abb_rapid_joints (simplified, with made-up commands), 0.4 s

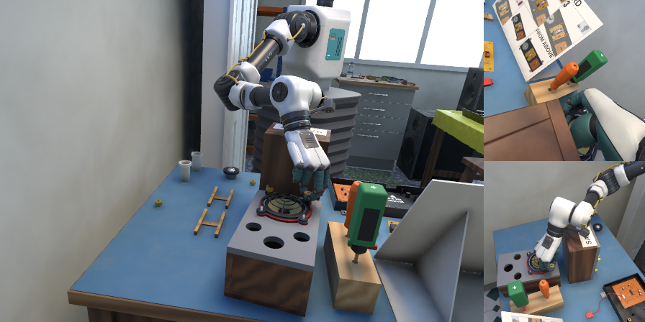R joints 9 53 95 45 -69 16, 468 -520 137, -6 2 -100, 98 -20 -7, 9, tips 14 36 123, 24 61 125, 6 60 125, -10 43 56, -22 42 51. Torso joints 391. Base. Camera 893 -1044 456, -73 58 -36, 60 80 7
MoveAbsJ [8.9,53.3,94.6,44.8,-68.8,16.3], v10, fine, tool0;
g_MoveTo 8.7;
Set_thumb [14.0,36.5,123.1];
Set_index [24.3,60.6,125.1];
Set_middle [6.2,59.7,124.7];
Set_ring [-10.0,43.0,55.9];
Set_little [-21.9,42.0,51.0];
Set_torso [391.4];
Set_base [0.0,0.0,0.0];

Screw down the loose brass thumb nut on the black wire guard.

MoveAbsJ [14.9,55.2,86.0,65.4,-70.8,-20.7], v300, fine, tool0;
g_MoveTo 12.7;
Set_thumb [13.8,35.3,122.9];
Set_index [24.2,63.2,125.0];
Set_middle [6.2,62.5,124.6];
Set_ring [-10.6,42.6,56.4];
Set_little [-21.2,41.2,51.6];
